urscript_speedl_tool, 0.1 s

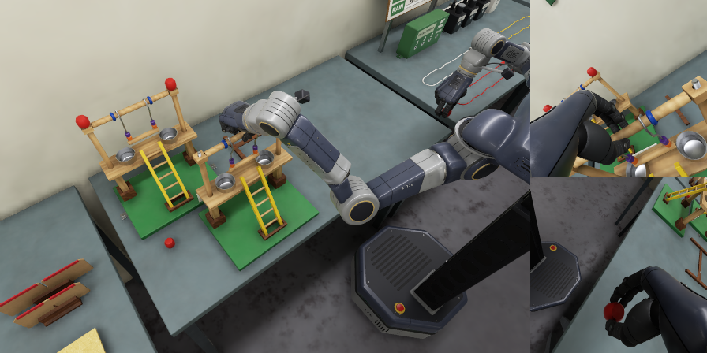R 633 792 861, 20 97 14, -78 24 -58, 23, tips 14 26 124, 24 64 125, 6 64 125, -10 43 56, -22 42 51. L -63 609 580, -13 98 14, 63 19 -76, 11, tips 15 -33 124, 24 -59 126, 6 -60 125, -11 -43 56, -22 -41 51. Base. Camera 951, 0 81 59, 100 1 0

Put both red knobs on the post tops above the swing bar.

speedl(in_tool([0.000, 0.000, 0.000, 0.00, 0.00, 0.00]), a=5) # right
rq_move(233) # right
set_thumb([0.000, 0.000, 0.000]) # right
set_index([0.000, 0.000, 0.000]) # right
set_middle([0.000, 0.000, 0.000]) # right
set_ring([0.000, 0.000, 0.000]) # right
set_little([0.000, 0.000, 0.000]) # right
speedl(in_tool([-0.006, 0.005, 0.005, 0.00, 0.01, 0.04]), a=5) # left
rq_move(227) # left
set_thumb([-0.010, 0.041, 0.010]) # left
set_index([0.005, -0.030, 0.005]) # left
set_middle([0.000, -0.025, 0.005]) # left
set_ring([0.000, 0.000, 0.000]) # left
set_little([0.000, 0.000, 0.000]) # left
set_base([0.000, 0.000, 0.00])
